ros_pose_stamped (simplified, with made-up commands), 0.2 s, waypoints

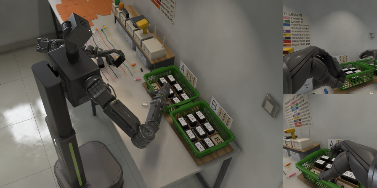R 493 -180 992, 22 78 -59, 95 -2 32, 66, tips 13 0 104, 18 79 106, 3 79 105, -10 79 102, -23 80 90. L 404 144 1030, 31 -79 -53, -80 8 -60, 73, tips 12 4 104, 18 -82 105, 3 -82 105, -11 -81 102, -23 -78 91. Base. Camera -399 -1187 2370, 41 55 -73, 81 -59 1
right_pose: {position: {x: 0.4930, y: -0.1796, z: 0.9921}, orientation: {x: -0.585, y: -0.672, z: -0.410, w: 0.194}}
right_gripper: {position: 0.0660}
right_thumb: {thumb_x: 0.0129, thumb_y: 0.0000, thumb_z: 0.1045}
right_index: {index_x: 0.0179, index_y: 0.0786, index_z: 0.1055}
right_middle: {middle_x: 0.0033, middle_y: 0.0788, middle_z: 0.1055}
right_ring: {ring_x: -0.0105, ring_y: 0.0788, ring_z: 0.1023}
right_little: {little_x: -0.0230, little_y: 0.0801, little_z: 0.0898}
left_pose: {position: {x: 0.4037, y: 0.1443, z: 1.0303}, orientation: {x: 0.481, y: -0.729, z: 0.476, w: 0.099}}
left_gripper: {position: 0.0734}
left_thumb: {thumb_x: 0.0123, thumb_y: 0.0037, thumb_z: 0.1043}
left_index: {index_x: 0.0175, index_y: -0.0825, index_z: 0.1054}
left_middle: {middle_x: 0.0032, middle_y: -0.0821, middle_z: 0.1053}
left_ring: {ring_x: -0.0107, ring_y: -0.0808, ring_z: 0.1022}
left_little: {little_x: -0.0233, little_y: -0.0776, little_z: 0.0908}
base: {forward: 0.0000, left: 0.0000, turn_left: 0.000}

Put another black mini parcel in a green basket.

right_pose: {position: {x: 0.4822, y: -0.1203, z: 1.0211}, orientation: {x: -0.486, y: -0.650, z: -0.517, w: 0.272}}
right_gripper: {position: 0.0662}
right_thumb: {thumb_x: 0.0129, thumb_y: -0.0001, thumb_z: 0.1045}
right_index: {index_x: 0.0180, index_y: 0.0787, index_z: 0.1055}
right_middle: {middle_x: 0.0033, middle_y: 0.0790, middle_z: 0.1055}
right_ring: {ring_x: -0.0104, ring_y: 0.0787, ring_z: 0.1022}
right_little: {little_x: -0.0228, little_y: 0.0795, little_z: 0.0899}
left_pose: {position: {x: 0.4196, y: 0.1120, z: 1.0361}, orientation: {x: 0.445, y: -0.664, z: 0.569, w: 0.193}}
left_gripper: {position: 0.0588}
left_thumb: {thumb_x: 0.0122, thumb_y: -0.0162, thumb_z: 0.1059}
left_index: {index_x: 0.0178, index_y: -0.0718, index_z: 0.1063}
left_middle: {middle_x: 0.0036, middle_y: -0.0755, middle_z: 0.1050}
left_ring: {ring_x: -0.0103, ring_y: -0.0786, ring_z: 0.1024}
left_little: {little_x: -0.0234, little_y: -0.0775, little_z: 0.0909}
base: {forward: -0.0001, left: 0.0001, turn_left: 0.000}
